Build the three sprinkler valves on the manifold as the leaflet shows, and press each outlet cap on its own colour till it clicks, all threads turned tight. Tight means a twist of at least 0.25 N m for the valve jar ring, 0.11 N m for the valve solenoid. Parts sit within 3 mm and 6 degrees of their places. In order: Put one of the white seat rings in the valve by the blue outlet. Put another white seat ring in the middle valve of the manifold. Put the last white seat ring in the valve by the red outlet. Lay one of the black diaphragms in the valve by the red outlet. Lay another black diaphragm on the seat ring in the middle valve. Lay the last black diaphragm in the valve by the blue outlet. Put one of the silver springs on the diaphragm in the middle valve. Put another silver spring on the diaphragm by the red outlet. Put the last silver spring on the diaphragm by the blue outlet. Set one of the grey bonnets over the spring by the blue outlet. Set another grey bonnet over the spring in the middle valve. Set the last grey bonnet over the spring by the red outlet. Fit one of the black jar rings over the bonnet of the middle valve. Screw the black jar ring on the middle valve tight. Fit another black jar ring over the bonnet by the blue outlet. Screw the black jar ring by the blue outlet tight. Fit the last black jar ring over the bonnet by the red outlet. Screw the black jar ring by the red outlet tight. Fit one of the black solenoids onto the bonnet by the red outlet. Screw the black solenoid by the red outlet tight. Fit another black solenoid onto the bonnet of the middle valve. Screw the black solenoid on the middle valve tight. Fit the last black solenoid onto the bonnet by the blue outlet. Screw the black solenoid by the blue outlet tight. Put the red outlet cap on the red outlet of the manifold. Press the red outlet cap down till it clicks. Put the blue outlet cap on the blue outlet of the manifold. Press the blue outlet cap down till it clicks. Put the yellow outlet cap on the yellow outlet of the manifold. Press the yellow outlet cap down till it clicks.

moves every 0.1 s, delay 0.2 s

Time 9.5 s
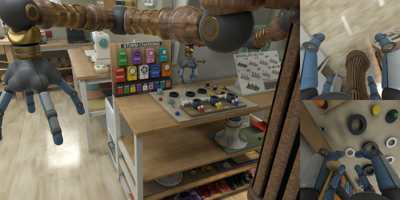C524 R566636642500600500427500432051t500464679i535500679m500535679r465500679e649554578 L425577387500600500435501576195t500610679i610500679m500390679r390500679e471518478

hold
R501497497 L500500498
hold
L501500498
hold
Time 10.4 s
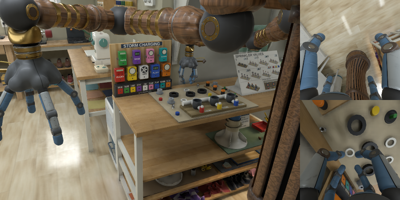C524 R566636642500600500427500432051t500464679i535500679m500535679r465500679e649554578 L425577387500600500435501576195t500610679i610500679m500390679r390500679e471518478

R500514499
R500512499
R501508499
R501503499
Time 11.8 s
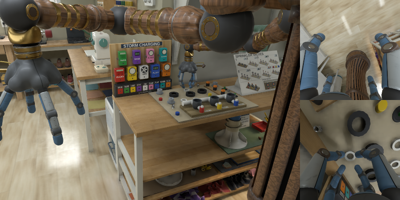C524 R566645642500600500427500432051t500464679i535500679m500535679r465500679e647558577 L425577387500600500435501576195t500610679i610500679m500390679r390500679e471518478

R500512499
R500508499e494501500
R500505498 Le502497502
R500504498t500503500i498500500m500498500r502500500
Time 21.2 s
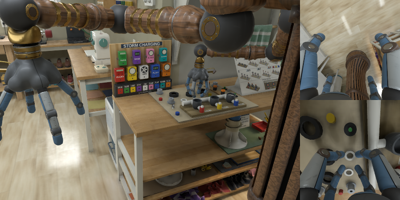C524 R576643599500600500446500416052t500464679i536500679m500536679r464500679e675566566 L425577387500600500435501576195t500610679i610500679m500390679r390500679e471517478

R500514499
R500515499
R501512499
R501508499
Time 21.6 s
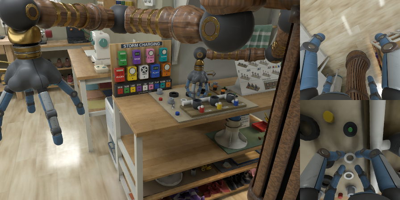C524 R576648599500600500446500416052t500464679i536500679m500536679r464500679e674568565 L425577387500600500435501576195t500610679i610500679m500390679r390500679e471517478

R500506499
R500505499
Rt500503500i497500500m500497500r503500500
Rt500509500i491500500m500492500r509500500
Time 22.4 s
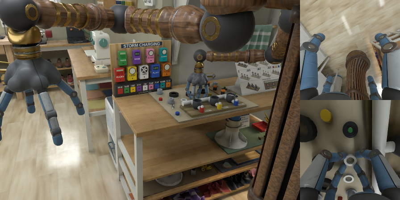C524 R576651599500600500446500416040t500470679i535500680m500531678r468500679e674570564 L425577386500600500435501576195t500610679i610500679m500390679r390500679e471517478

Rt500526485r536500477
Rt500519489m500469480r532501479
Rt500520488m501468479r533501478
Rm501468478r534502477
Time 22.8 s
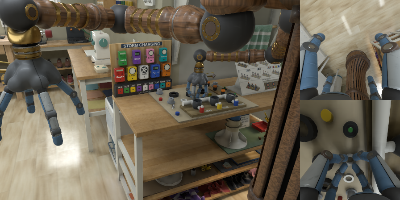C524 R576651599500600500447501415025t500478674i525500675m499522675r477498675e674570564 L425577386500600500435501576195t500610679i610500679m500390679r390500679e471517478

hold
R500506499
R500503499
R500499498
R501491497
R504482495i465500476
R509474489e511489502
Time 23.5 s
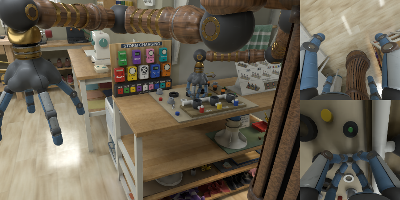C524 R576651599500600500447500416024t500478675i525500676m500522675r477498675e674570564 L425577387500600499435501576195t500610679i610500679m500390679r390500679e471517478

R513470482e516488500
R519468475e521490495
R522468470e525491491
R526471467
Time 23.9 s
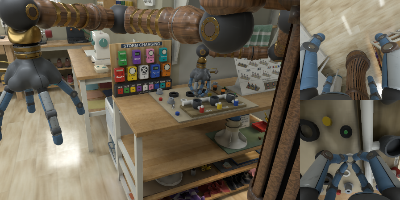C524 R580641595500600501446501416024t500478675i525500676m500522675r477498676e680566564 L425577387500600499435501576195t500610679i610500679m500390679r390500679e471517478

R527476465
R524484468
R519491474
R514497481
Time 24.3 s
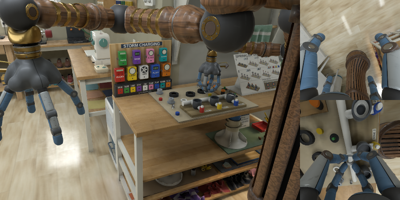C524 R590628581499600501446501416024t500478675i525500676m500522675r478498676e693563558 L425577387500600500435501576195t500610679i610500679m500390679r390500679e471517478

R510500487
R505501492
R503501495
hold
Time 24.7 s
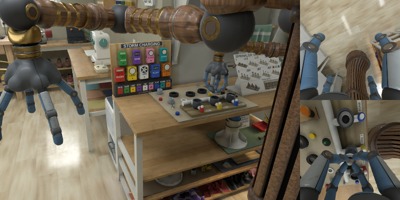C524 R597626573500600501446500416024t500478675i525500676m500522675r478498676e700563553 L425577387500600500435501576195t500610679i610500679m500390679r390500679e471517478

hold
hold
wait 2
R500504499
R500509500
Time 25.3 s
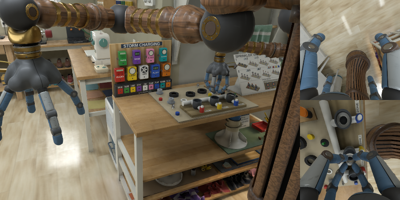C524 R598627571500600500446500416024t500478675i525500676m500522675r478498676e700563552 L425577387500600499435501576195t500610679i610500679m500390679r390500679e471517478

R500512499
R500512498
R500510499
R500507499
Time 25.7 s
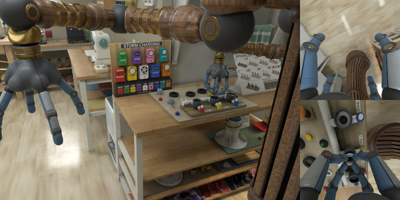C524 R598630572500600500446500416024t500478675i525500676m500522675r478498676e700565551 L425577387500600500435501576195t500610679i610500679m500390679r390500679e471517478

R500505499
R500503499
R500501499
hold
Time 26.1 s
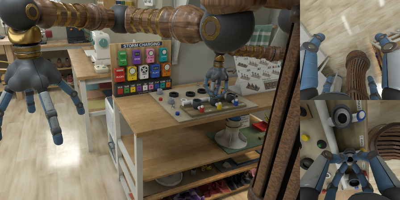C524 R598634572500600500446500416024t500478675i525500676m500522675r478498676e700566550 L425577387500600500435501576195t500610679i610500679m500390679r390500679e471517478

hold
Rt500518489i468500479m500472481r530502480
Rt500506496i484500491m500487492r514502491
Rt500492502i504500500m500506501r494502501
Rt500486504i511500503m500514504r487502503
Rt500485504i513501503m500516505r485502504
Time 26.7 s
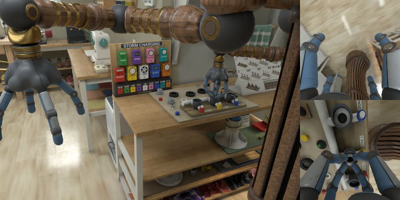C524 R598635572500600500446500416024t500478675i525500676m500522675r477498676e700566550 L425577387500600500435501576195t500610679i610500679m500390679r390500679e471517478

Rt500487504m500511503
Rt500496501i509500503m500504501r496500501
R501500499t500501500i504500502
Ri500500501m500499500r501500500
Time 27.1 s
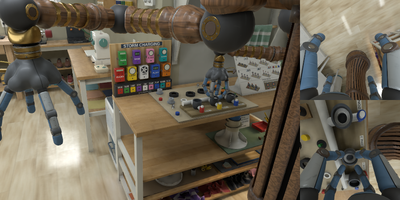C524 R598635572500600500446500416054t500462679i535500678m500536679r463500679e700566551 L425577387500600500435501576195t500610679i610500679m500390679r390500679e471517478

Ri498500500
R499495499i498500499
R498490500
R493489504
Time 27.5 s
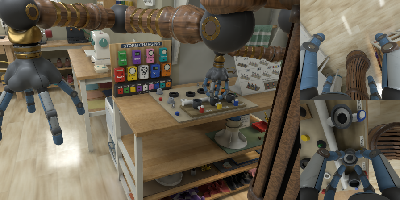C524 R598634572500600500446500416052t500464679i537500680m500536679r464500679e700566550 L425577387500600499435501576195t500610679i610500679m500390679r390500679e471517478

R483489509
R471492515
R460497521
R455502524
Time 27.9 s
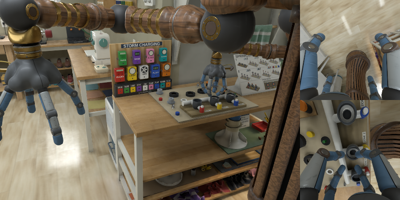C524 R592630575500600500446500416052t500464679i536500679m500536679r464500679e696565554 L425577387500600500435501576195t500610679i610500679m500390679r390500679e471517478

R455506525
R456510524
R456513524e455500518
R462516521e460500514
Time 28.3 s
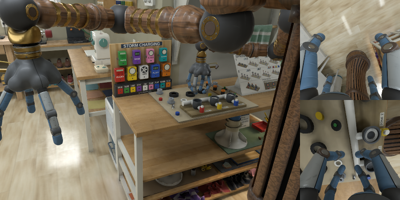C524 R573632586501600499446500416052t500464679i536500679m500535679r464500679e677565565 L425577387500600499435501576195t500610679i610500679m500390679r390500679e471517478

R470517517
R480516511
R490513506
R496509502
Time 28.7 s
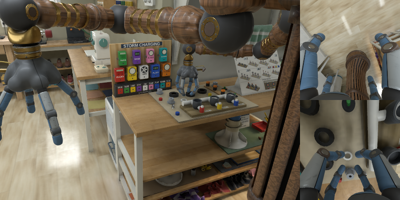C524 R557639595501600499446500416052t500464679i536500679m500535679r464500679e659565571 L425577387500600499435501576195t500610679i610500679m500390679r390500679e471517478

R499505500
R500503500
hold
hold
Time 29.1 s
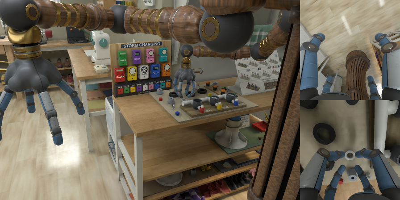C524 R555643596500600500446500416052t500464679i536500679m500535679r464500679e656567571 L425577387500600500435501576195t500610679i610500679m500390679r390500679e471517478

hold
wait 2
R501504499
R501510499
R501514499
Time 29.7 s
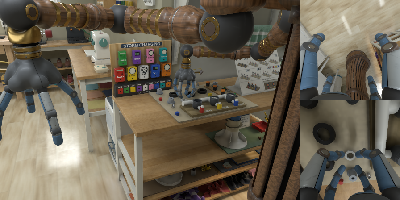C524 R554643596500600500446500416052t500464679i536500679m500535679r464500679e656567571 L425577387500600500435501576195t500610679i610500679m500390679r390500679e471517478

R501515499
R501513499
R500509499
R500505499
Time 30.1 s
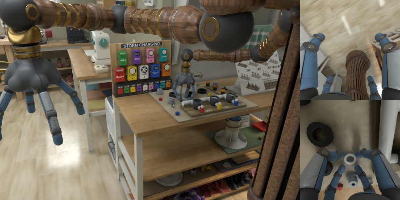C524 R555650596500600500446500416052t500464679i536500679m500535679r464500679e656570570 L425577387500600500435501576195t500610679i610500679m500390679r390500679e471517478

R501505499t500502500i498500500m500498500r502500500
Rt500508500i492500500m500492500r508500500
Rt500504500i498500500m500498500r502500500
R500506499t500512494i482500492m500482492r517500492
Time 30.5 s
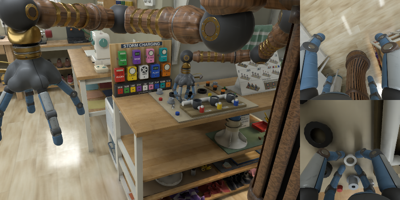C524 R555651596500600500446500416051t500464679i536500679m500535679r465500679e655571569 L425577386500600500435501576195t500610679i610500679m500390679r390500679e471517478

Rt500522488i465501481m501465481r532500482
Rt500528483i458501473m501458473r540500474
Rt500526486i462501476m500464477r536500477
Rt500523487i465500478m500467479r532501480
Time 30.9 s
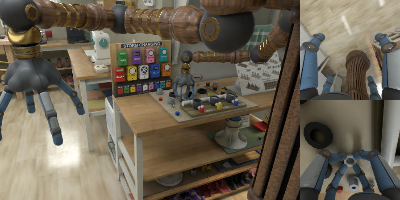C524 R555652596500600500446500416034t500473676i528499676m500526676r474500675e655571569 L425577387500600500435501576195t500610679i610500679m500390679r390500679e471517478

Ri466501479r531500479
Rt500519488i465501477m500468478r532500478
hold
R501506498
R501503498
R501498498
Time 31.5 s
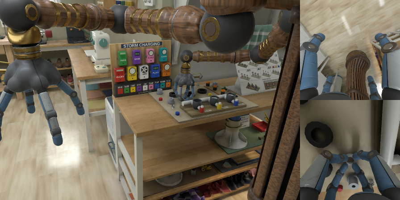C524 R555651596500600500446501416025t500478674i525499675m500522674r478499675e655571569 L425577386500600500435501576195t500610679i610500679m500390679r390500679e471517478

R502490496
R503482493
R506475485e508491503
R510472476e513492501
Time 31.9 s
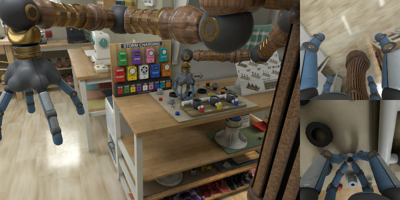C524 R555649595500600500446500416025t500478674i525499676m500522674r477499675e656571569 L425577387500600499435501576195t500610679i610500679m500390679r390500679e471517478

R513472467e515496498
R515473460e516497497
R517475456
R517478456
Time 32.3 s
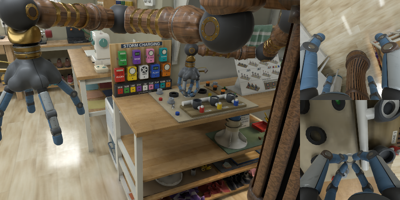C524 R560637584500600501446501416025t500477675i525499676m500522674r477499675e662568569 L425577387500600500435501576195t500610679i610500679m500390679r390500679e471517478

R515483461
R512489468
R509494477
R506497485
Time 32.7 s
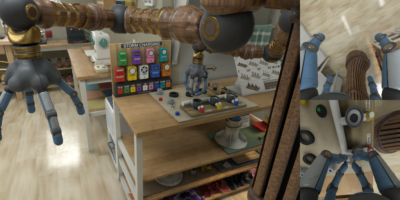C524 R567628566499600501446501416025t500477675i525499676m500522674r477499675e670568566 L425577387500600500435501576195t500610679i610500679m500390679r390500679e471517478

R503498490e500495503
R502499494e500490506
Re499492505
hold
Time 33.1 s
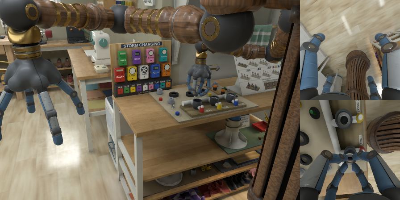C524 R569627560500600501446500416025t500477675i525499676m500522674r477499675e672568566 L425577387500600500435501576195t500610679i610500679m500390679r390500679e471517478

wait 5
R501500499
hold
hold
hold
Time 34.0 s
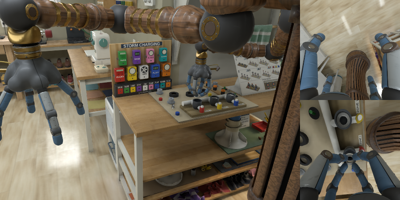C524 R569627560500600500446500416025t500477675i525499676m500522674r477499675e673566567 L425577387500600500435501576195t500610679i610500679m500390679r390500679e471517478

R500504500
R500509500
R500511499
R500511499
R501510499
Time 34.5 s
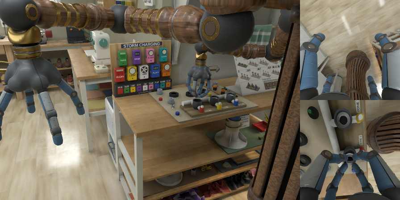C524 R569629560500600500446500416025t500477675i525499676m500522674r477499675e673567566 L425577387500600500435501576195t500610679i610500679m500390679r390500679e471517478

R501507499
R501504499
R500503499
hold
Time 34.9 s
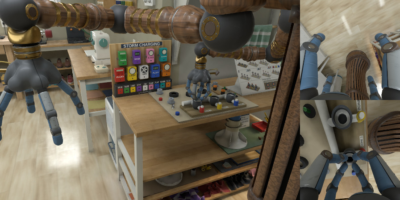C524 R569634560500600500446500416025t500477675i525499676m500522674r477499675e673569565 L425577387500600500435501576195t500610679i610500679m500390679r390500679e471517478

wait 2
Rt500517490i469501480m500472482r529501481
Rt500506496i484501491m500488493r514501492
Rt500492502i504501500m500507502r494501501
Rt500487504i511501503m500514504r487501504
Rt500485505i513501504m500517505r485501504
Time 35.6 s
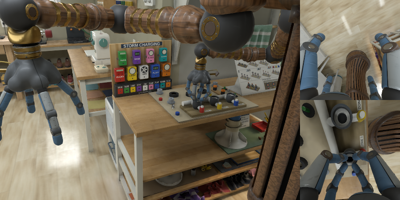C524 R569635560500600500446500416025t500477675i525499676m500522675r477499675e673569565 L425577387500600500435501576195t500610679i610500679m500390679r390500679e471517478

Ri510501503m500511503r489500503
R501500499t500498501i508500503m500504501r496500501
Ri502500500
R502496501i499500500m500499500r501500500
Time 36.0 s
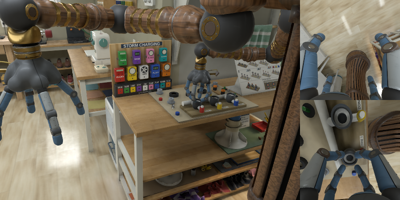C524 R569634560500600500446500416053t500463679i535500679m500536679r464500679e673569565 L425577387500600500435501576195t500610679i610500679m500390679r390500679e471517478

R503492503
R507491509500499500500t500506500i494500500m500495500r505500500
R514493519500498500500t500511500i489500500m500490500r511500500
R521496529500498500500t500512500i488500500m500488500r512500500
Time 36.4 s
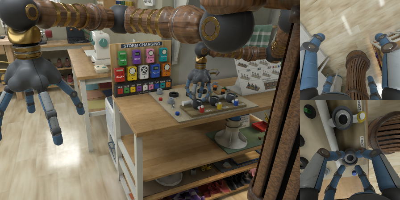C524 R570633561500600500446500416052t500464679i536500679m500536679r464500679e674568565 L425577387500600500435501576195t500610679i610500679m500390679r390500679e471517478

R527499538500497500500t500502499i498500499m500497499r502500499
R531501543500496500500t500509496i487500494m500487494r513500494
R532503543500497500500t500503500i497500500m500498500r503500500
R532505544501497500500m500498501
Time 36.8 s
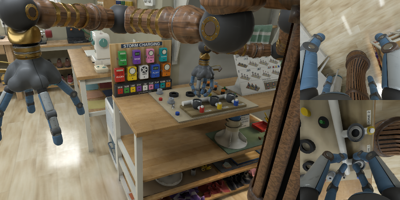C524 R578631574500600500450500414032t500475679i526500679m500526679r474500679e682563564 L425577387500600500435501576195t500610679i610500679m500390679r390500679e471517478

R531508543501496500500i501500503m500501503r499500503
R528511538501496500500t500508496i489500495m500489495r511500495
R522512530501497500500t500518490i474500485m500475486r525500485
R515513520501497500500t500499501i501500501m500501501r499500501
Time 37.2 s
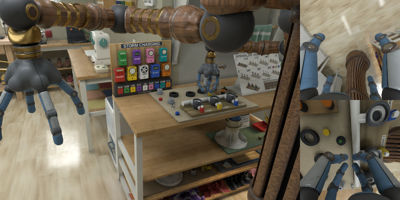C524 R592634593500600500455500411025t500478679i523500679m500523678r477500679e691559561 L425577387500600500435501576195t500610679i610500679m500390679r390500679e471517478

R508512511501497500500e500499501
R504509504501498500500
R502504501501499500500
R500501499
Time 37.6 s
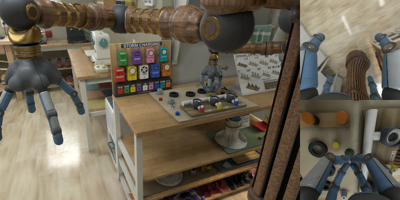C524 R599640604500600500459500409016t500482677i516500677m500517677r483500677e693558560 L425577387500600499435501576195t500610679i610500679m500390679r390500679e471517478

hold
hold
R500499499
hold
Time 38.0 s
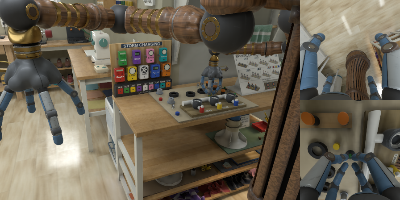C524 R600642604500600500460500408023t500479679i521500679m500521679r479500679e694558560 L425577387500600500435501576195t500610679i610500679m500390679r390500679e471517478

hold
R499505498
R499511498
R499515498
R500516499t500503500i497500500m500498500r503500500
R500512499t500505500i495500500m500496500r505500500
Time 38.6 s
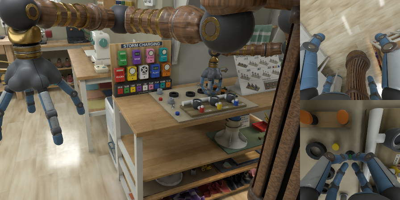C524 R599645604500600500460500408023t500479679i521500679m500521679r479500679e693560560 L425577387500600499435501576195t500610679i610500679m500390679r390500679e471517478

R500506499t500505500i495500500m500495500r505500500
Rt500505500i494500500m500495500r506500500
R500500498t500505500i494500500m500495500r506500500
Rt500505500i499500500m500495500r506500500
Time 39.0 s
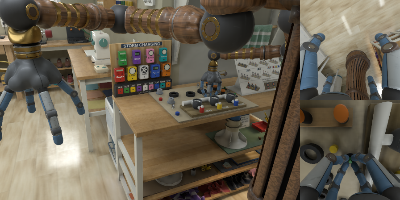C524 R599650604500600500460500408015t500483679i517500679m500518679r483500679e692562559 L425577387500600499435501576195t500610679i610500679m500390679r390500679e471517478

Rt500500499i500500499m500495500r502500499
Rt500503498i496500498m500498499r503500498
Rt500506497i490500496m500494496r507500496
R501499499t500510496i486500494m500491494r512500494
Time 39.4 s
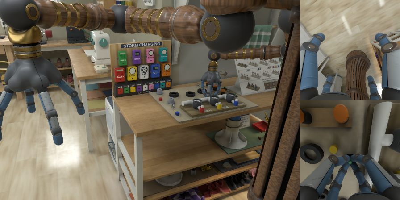C524 R599650604500600501460500408009t500485680i516500680m500514680r487500680e692562559 L425577387500600500435501576195t500610679i610500679m500390679r390500679e471517478

R500496499t500511495i485500493m500488493r514500493
R499492498i486499492r514500492
R498485496
R496480493t500509495
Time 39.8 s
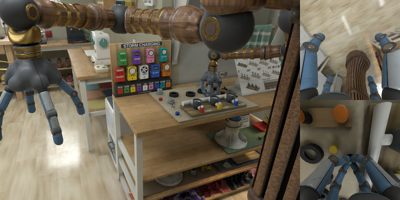C524 R599650604500600500460500408007t500487679i513501680m500514679r487500680e692562559 L425577387500600499435501576195t500610679i610500679m500390679r390500679e471517478

R491477485
R484475476
R478475468
R474476462e486497510
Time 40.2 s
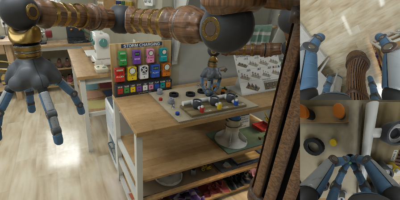C524 R596641599500600501460500408007t500487679i513501680m500514679r487500679e693560560 L425577387500600499435501576195t500610679i610500679m500390679r390500679e471517478

R472478459e484498511
R472480458e479500512
R471484457
R471488458
